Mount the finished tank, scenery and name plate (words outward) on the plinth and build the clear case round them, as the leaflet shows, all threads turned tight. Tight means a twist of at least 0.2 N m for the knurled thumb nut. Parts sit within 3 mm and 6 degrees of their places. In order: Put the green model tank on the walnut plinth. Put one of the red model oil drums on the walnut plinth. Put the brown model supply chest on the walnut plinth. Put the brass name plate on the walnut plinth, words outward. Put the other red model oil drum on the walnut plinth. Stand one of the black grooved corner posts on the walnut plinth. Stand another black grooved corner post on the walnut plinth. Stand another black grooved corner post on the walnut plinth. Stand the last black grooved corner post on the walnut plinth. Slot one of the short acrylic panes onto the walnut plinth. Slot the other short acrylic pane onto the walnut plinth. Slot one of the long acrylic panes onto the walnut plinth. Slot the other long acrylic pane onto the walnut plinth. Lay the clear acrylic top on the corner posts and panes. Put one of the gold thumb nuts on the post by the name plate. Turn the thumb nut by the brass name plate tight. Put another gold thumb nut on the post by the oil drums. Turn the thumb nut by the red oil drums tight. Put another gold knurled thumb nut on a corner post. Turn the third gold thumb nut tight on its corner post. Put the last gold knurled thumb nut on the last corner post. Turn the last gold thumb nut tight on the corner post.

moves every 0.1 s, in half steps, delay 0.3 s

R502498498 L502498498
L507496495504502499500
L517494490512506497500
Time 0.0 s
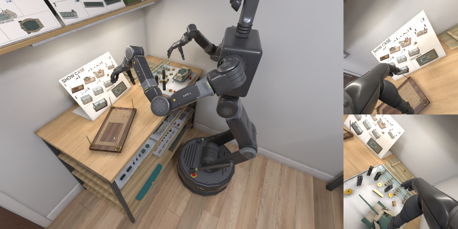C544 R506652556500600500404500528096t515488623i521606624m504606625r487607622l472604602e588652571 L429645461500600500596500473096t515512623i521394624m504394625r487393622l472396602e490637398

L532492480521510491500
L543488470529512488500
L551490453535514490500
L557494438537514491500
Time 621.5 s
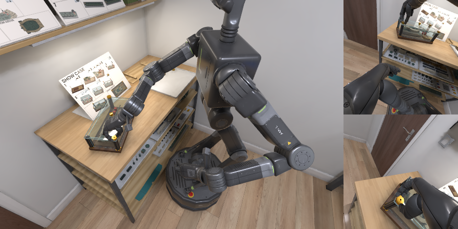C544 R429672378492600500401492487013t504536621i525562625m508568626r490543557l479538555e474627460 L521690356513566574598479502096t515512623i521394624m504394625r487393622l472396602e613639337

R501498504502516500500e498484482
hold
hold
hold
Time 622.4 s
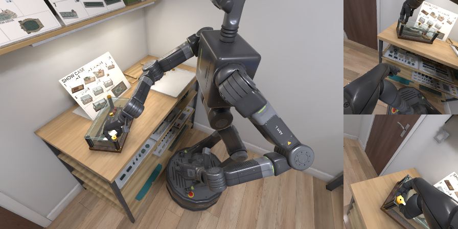C544 R429672378492600501400492499014t504536621i526562625m508568626r490543557l479538555e473624457 L521690357513566574598479502096t515512623i521394624m504394625r487393622l472396602e613639337

hold
hold
Rt508514495i498494498m499490496
Rt500499500i500499500m500499500
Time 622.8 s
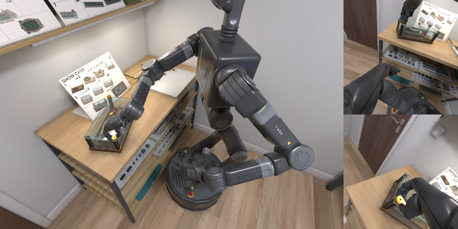C544 R429672378492600502401492507013t503537621i526563625m507568626r490543557l479538555e473622454 L521690357513566574598479502096t515512623i521394624m504394625r487393622l472396602e613639337

Ri500501500m500501500
Rt501498500i500502500m500501500
R502498504t501498500i499502500m500501500
Rt501497500i499502499m500501499
Rt504489502i499507500m500506499r500499502l500500501
Rt508489502i499508499m499506498r500498506l500500502
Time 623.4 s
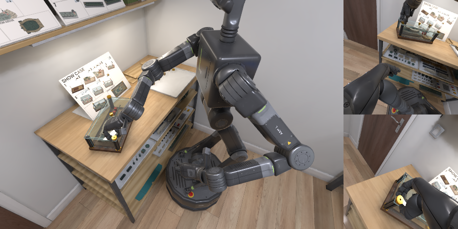C544 R429672378492600502401492508018t503535621i526565626m507571627r490543557l479538555e473622454 L521690357513566574598479502096t515512623i521394624m504394625r487393622l472396602e613639337

Rt509491503i498507500m499504499r500499505
Rt507495502i498501500m499498500r500500502l500501503
Rm500496500r500500502
Rt502499500l500501503
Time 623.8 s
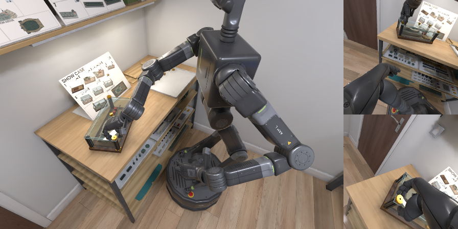C544 R430672379493600502401492508035t509525623i525573625m507576625r490541560l479538556e473622454 L521690357513566574598479502096t515512623i521394624m504394625r487393622l472396602e613639337

Ri500499500m500498500r500500502
Rt501500500r500500502
R498496502
R498492502
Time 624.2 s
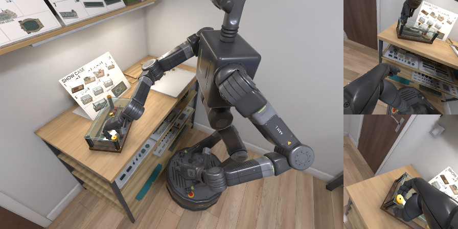C544 R430672378493600502401492508036t514521624i523573625m507573625r490541563l478539559e473622454 L521690357513566574598479502096t515512623i521394624m504394625r487393622l472396602e613639337

R498490502r500499501
R498490502
R500492502r500499501
R500494502
hold
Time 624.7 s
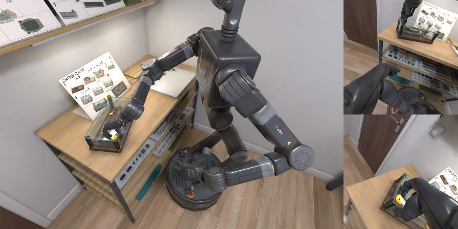C544 R429671378493600502401492508036t515521624i524573625m506572625r490541565l478539560e473621454 L521690357513566574598479502096t515512623i521394624m504394625r487393622l472396602e613639337

hold
hold
R498500502500492500500
R498500502500484500500
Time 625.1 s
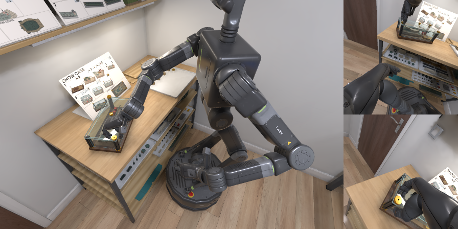C544 R429670378493600502401492508036t515521624i524573625m506572625r490540566l478539560e473621454 L521690357513566574598479502096t515512623i521394624m504394625r487393622l472396602e613639337

R498500502500474498500
R498500502500466498500
R496500502500460498500
R497502504500458498500
R499500504500460498500e489490538
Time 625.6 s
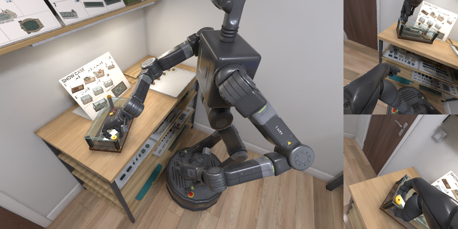C544 R429670378493600502400493498036t515521624i524573625m506572625r490540566l478539560e472621457 L521690357513566574598479502096t515512623i521394624m504394625r487393622l472396602e613639337

R498500502500460498500
R498500502500460500500
R496502502500460498500
R498500502498460498500
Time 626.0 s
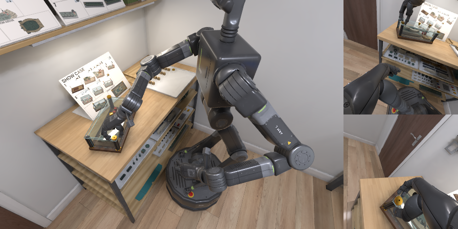C544 R429671379494600500406494467036t515521624i524573625m506572625r490540566l478539560e469620466 L521690357513566574598479502096t515512623i521394624m504394625r487393622l472396602e613639337

R496498502498460498500
R499500504500460498500
R498500502500460498500
R496500502500460498500e494484515
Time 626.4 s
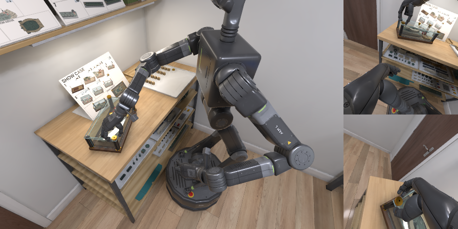C544 R429671379495600498419495442036t515521624i524573625m506572625r490540566l478539560e468619472 L521690357513566574598479502096t515512623i521394624m504394625r487393622l472396602e613639337

R496500502500460500500
R496500502500460500500
R498502502500460498500
R496500502498460498500
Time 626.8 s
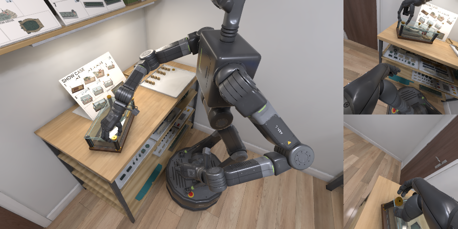C544 R429671379496600498435496424036t515521624i524573625m506572625r490540566l478539560e467617475 L521690357513566574598479502096t515512623i521394624m504394625r487393622l472396602e613639337

R498500502498460498500
R498500502500460498500
R498500502500460500500
R498500502500466500500
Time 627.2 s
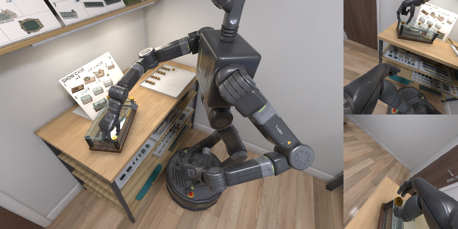C544 R428672379498600497458496409036t515521624i524573625m506572625r490540566l478539560e466616475 L521690357513566574598479502096t515512623i521394624m504394625r487393622l472396602e613639337

R498500502500474500500
hold
R500500502
hold
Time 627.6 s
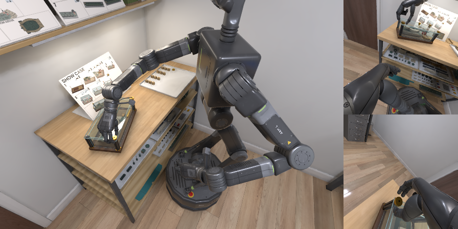C544 R428672379499600496486496401036t515521624i524573625m506572625r490540566l478539560e467617472 L521690357513566574598479502096t515512623i521394624m504394625r487393622l472396602e613639337

R501500504500500500500
hold
R499494504
R499488504502500502500
R499484504502500504500
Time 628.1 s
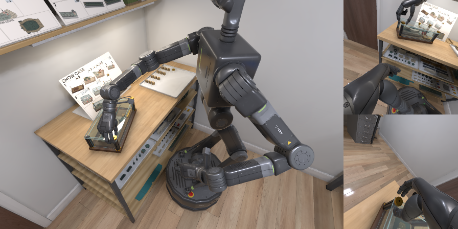C544 R428672379500600496489496401036t515521624i524573625m506572625r490540566l478539560e467617471 L521690357513566574598479502096t515512623i521394624m504394625r487393622l472396602e613639337

hold
hold
hold
R498504502t500501500i500498500m500499500
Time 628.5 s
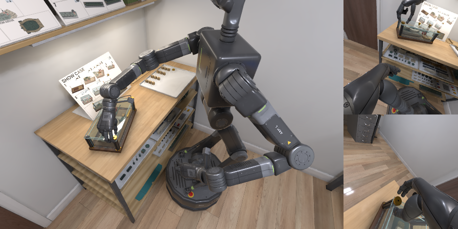C544 R428670379498600497489497401036t515521624i524573625m506572625r490540566l478539560e467616472 L521690357513566574598479502096t515512623i521394624m504394625r487393622l472396602e613639337

R498510502t501504500m500498500l501500499
R500510502t500501500m500499500l501500500
R500506502t501504500i500498500m500498500l501500499
R500502502t500499500i501500500m499500500l500500501
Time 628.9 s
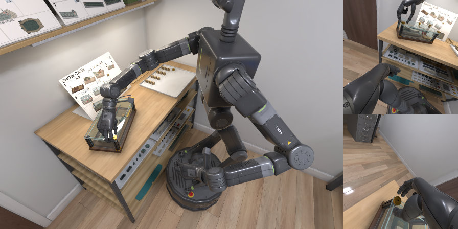C544 R428671379498600498489497401034t515522624i524571625m506571625r490540566l478539560e467616472 L521690357513566574598479502096t515512623i521394624m504394625r487393622l472396602e613639337

Ri500501500m500501500l500501500
Ri500501500m500501500l500500501
Rl500500499
Rl500499500
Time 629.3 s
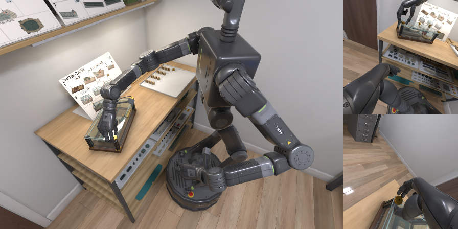C544 R428672379498600498489497401032t515524624i524570625m506571625r490540566l479539560e467617472 L521690357513566574598479502096t515512623i521394624m504394625r487393622l472396602e613639337

Rt500505500i500495500m500495500
hold
Rt500501500i500498500m500498500
Rt501507498i499497499m500497498r500500499l500501499
Rt501515496i499493498m500493497r500500497l501500497
Rt502519495i499491498m500491497l501501497
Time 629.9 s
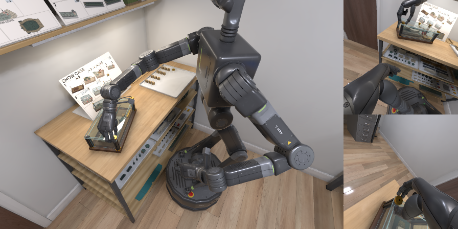C544 R428672379498600498489497401025t515527624i524567625m506567625r490540566l478538560e467617472 L521690357513566574598479502096t515512623i521394624m504394625r487393622l472396602e613639337

Rt501516495i499491498r500500497
Rt501514496i499492498r500500497l501501497
Rt501511497i499494499m500495499
Rt501512496i499493498m500494498r500500497l500500498
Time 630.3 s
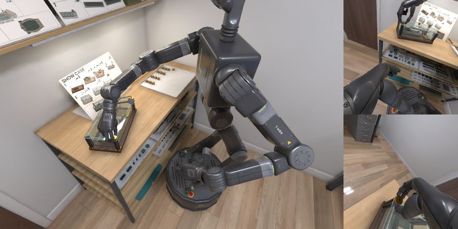C544 R428672380498600498489497401019t516531623i524565625m506565624r490540563l479539557e467617472 L521690357513566574598479502096t515512623i521394624m504394625r487393622l472396602e613639337

Rt502523492i498488496m499489496r500501497l500500498
Rt503530487i498484494m499485493l500500498
Rt503530487r500501498l500501498
Rt503531486i498483494m500485493
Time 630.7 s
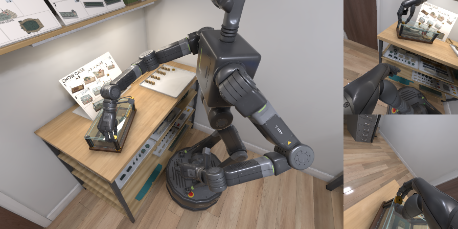C544 R428672379498600498489497401019t516531623i524565625m506565625r490540560l479540554e467617472 L521690357513566574598479502096t515512623i521394624m504394625r487393622l472396602e613639337

Rm500485494r500501498l500501499
Rl500501499
Rr499501499
Rl502498502
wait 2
Rl501498502
hold
Rl501499501
hold
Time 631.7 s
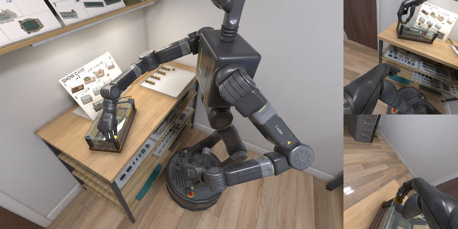C544 R428672380498600498489497401017t516532623i524564625m507564624r490542557l479538554e467617472 L521690357513566574598479502096t515512623i521394624m504394625r487393622l472396602e613639337

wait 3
R500500502498506500500
R500500502498512500500
R502498502498516500500e496492513
R502498502498516500500
R502500502498516500500
R502500504500516500500
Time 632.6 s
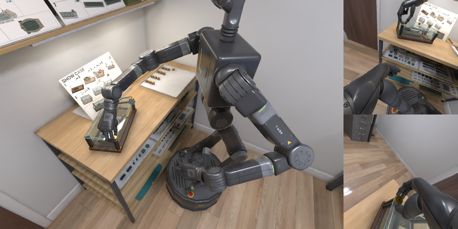C544 R428672380498600497484497401017t515532623i524564625m507564625r490542557l480538554e467617473 L521690357513566574598479502096t515512623i521394624m504394625r487393622l472396602e613639337

R502498504500518500500
R502498502498518500500
R502498502498518500500
R502498504500516500500
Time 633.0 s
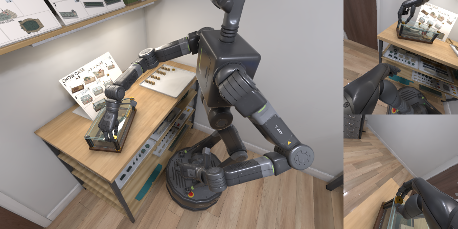C544 R428672380497600497473496404017t512532623i524564625m507565625r490542557l480538554e466616475 L521690357513566574598479502096t515512623i521394624m504394625r487393622l472396602e613639337

R501498504500510500500
hold
hold
R501498504500508500500
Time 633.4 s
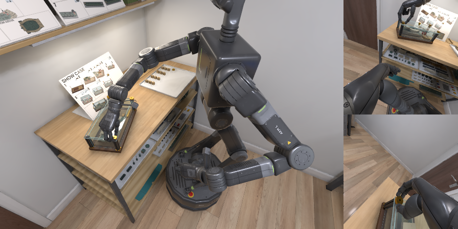C544 R429672379496600496462495408017t510533623i524563625m507566625r490542557l480538554e466615477 L521690357513566574598479502096t515512623i521394624m504394625r487393622l472396602e613639337

R501500504500516500500
R501500504500520500500
R501498504500520500500e500498500
R501498506500520500500
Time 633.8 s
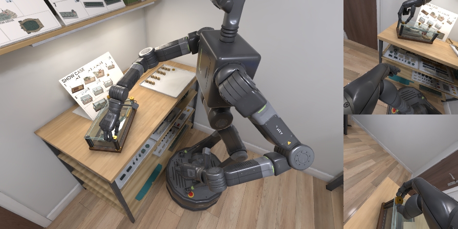C544 R429672379496600496459495409016t510533623i525563625m507566625r490542557l480538554e466616477 L521690356513566574598479502096t515512623i521394624m504394625r487393622l472396602e613639337

R501498506500520500500
hold
hold
hold
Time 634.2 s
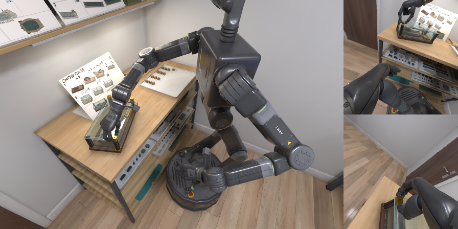C544 R429672379495600496447494415016t508534622i525563624m507567626r490542557l480538554e466616477 L521690356513566574598479502096t515512623i521394624m504394625r487393622l472396602e613639337

R501498506500508500500
R501498506500512500500
R501498506500516500500
R501498506500516500500
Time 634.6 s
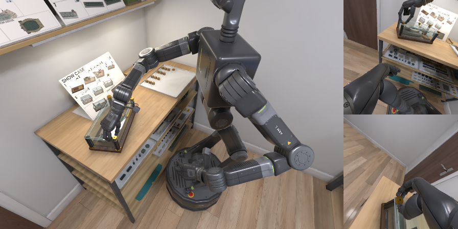C544 R429672379495600496444494417015t507534622i525563625m507567626r490542557l480538554e466616477 L521690356513566574598479502096t515512623i521394624m504394625r487393622l472396602e613639337

R501498506500516502500
R501498506500514502500
R501498506500510500500e497494494
Re498494496
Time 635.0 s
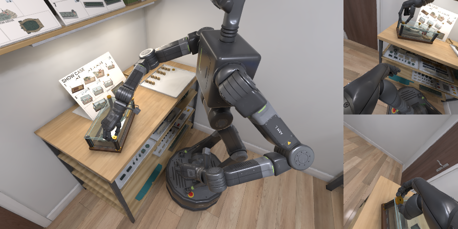C544 R429672379494600496435493424015t506535622i525562624m507567626r490542557l480538554e467617477 L521690356513566574598479502096t515512623i521394624m504394625r487393622l472396602e613639337

hold
R499498506502502500500
hold
hold
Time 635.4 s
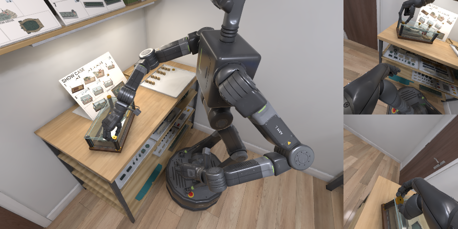C544 R429672379494600496433493426015t506535622i525562624m507568626r490542557l480538554e467617477 L521690356513566574598479502096t515512623i521394624m504394625r487393622l472396602e613639337

R499498506500508500500
R499498506500512500500
R499498506500516500500
R499498506502516500500
R499498506
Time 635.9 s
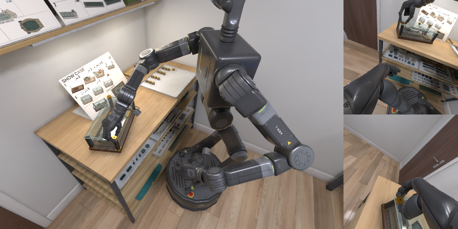C544 R429672379494600496430493429015t506535622i525562624m508568626r490542557l480538554e467618476 L521690356513566574598479502096t515512623i521394624m504394625r487393622l472396602e613639337

hold
hold
R499498506500508500500
R499498506500514500500
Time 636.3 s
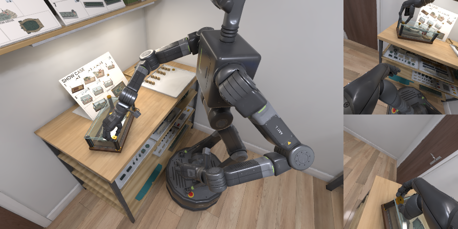C544 R429672379494600497426493433015t505535621i525562624m508568626r490542557l480538554e467618475 L521690356513566574598479502096t515512623i521394624m504394625r487393622l472396602e613639337

R499498506500516500500
R499498506502516500500
hold
hold
hold
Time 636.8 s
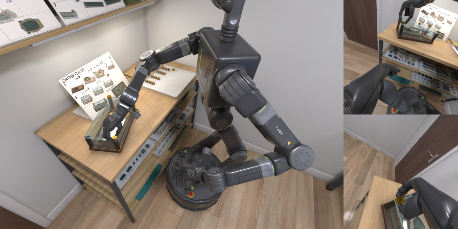C544 R429672379493600496422492438014t504535621i525561624m508568626r490542557l480538554e467619474 L521690356513566574598479502096t515512623i521394624m504394625r487393622l472396602e613639337

R497498506500508500500
R499498506500514500500
R499498506500518500500
R499498506502516500500l499500500
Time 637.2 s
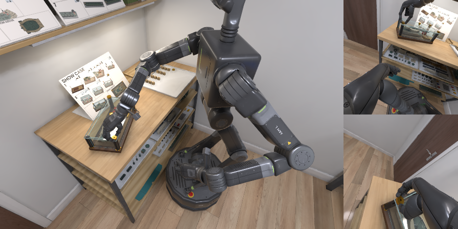C544 R429672379493600497419493441014t504535621i525561624m508568626r490542557l480538554e468619473 L521690356513566574598479502096t515512623i521394624m504394625r487393622l472396602e613639337

hold
R497498506502506500500
Rl501500500
hold
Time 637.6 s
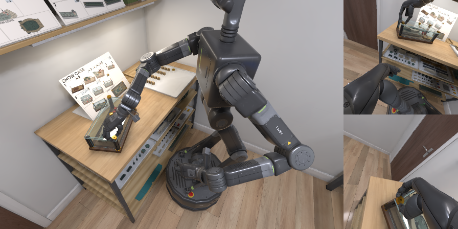C544 R430672379493600498414493449014t505536621i525560624m508569626r490542557l479538554e468620471 L521690356513566574598479502096t515512623i521394624m504394625r487393622l472396602e613639337

hold
R497498506500508500500
R497498506500512500500
R497498506502516500500
R497498506502516500500
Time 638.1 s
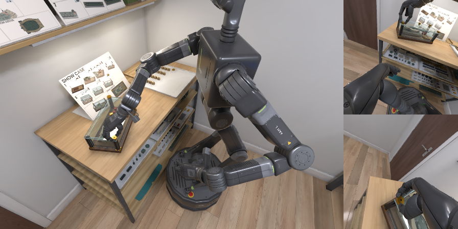C544 R430672378493600498414493450014t505536621i525560624m508569626r490542557l479538554e468620471 L521690357513566574598479502096t515512623i521394624m504394625r487393622l472396602e613639337

hold
hold
hold
Rt507514496i498494498m499489497
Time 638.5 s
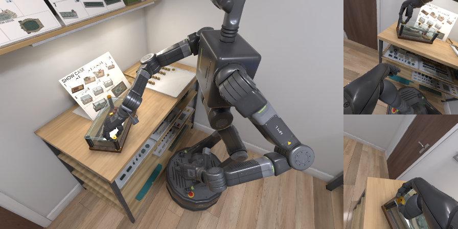C544 R430672378493600498410493458014t506535621i525559624m508570627r490542557l479538554e469621469 L521690356513566574598479502096t515512623i521394624m504394625r487393622l472396602e613639337

Rt500499500i500499500m500499500
Ri500501500m500501500
Rt500498500i500501500m500501500
Rt500498500i500502500m500501500
Rt500497500i499502499m500502499
Rt504491501i500509500m499505498r500498502l500500502
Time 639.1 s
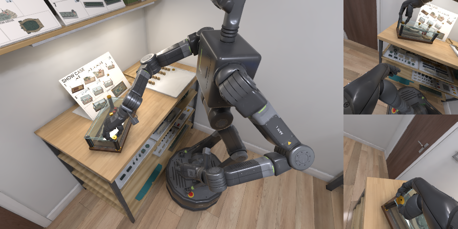C544 R430672378493600499409493458017t506534622i525561624m508572627r490542557l479538554e469621468 L522690357513566574598479502096t515512623i521394624m504394625r487393622l472396602e613639337

R495500507500502500500t506490502i500510500m499504498r500498506l500500503
Rt507492502i499510501m499500499
Rt505496502i498504501m499497500l501500502
Rt503498501i498500501m499496500r500500502
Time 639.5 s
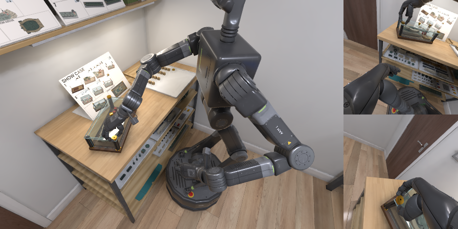C544 R430672379493600499409493459028t508528622i525567624m508575626r490541558l478538555e469621469 L521690357513566574598479502096t515512623i521394624m504394625r487393622l472396602e613639337

Rr500500502l501501501
Rt501499500
Rr500500502l500501501
R500496502r500500502
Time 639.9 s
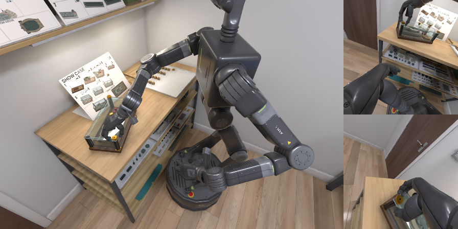C544 R429672379493600499409493459036t514522624i523573625m506573625r490540564l479538558e469621469 L521690357513566574598479502096t515512623i521394624m504394625r487393622l472396602e613639337

R500492502t501500500l500500501
R498490502
R498490502
R498490502
hold
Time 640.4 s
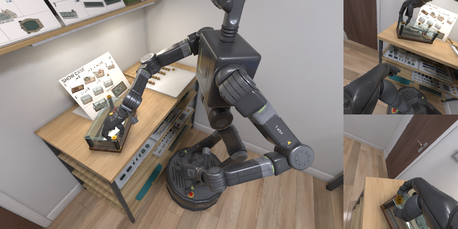C544 R429671379493600499409493459036t515521624i523573625m506572625r490540566l478539559e469621469 L521690357513566574598479502096t515512623i521394624m504394625r487393622l472396602e613639337

hold
hold
R500482502e494484499
R500468502
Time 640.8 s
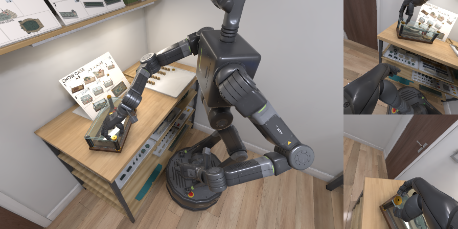C544 R429670379493600499409493459036t515521624i523573625m506572625r490540566l478538559e469620469 L521690357513566574598479502096t515512623i521394624m504394625r487393622l472396602e613639337

R500472500
hold
hold
hold
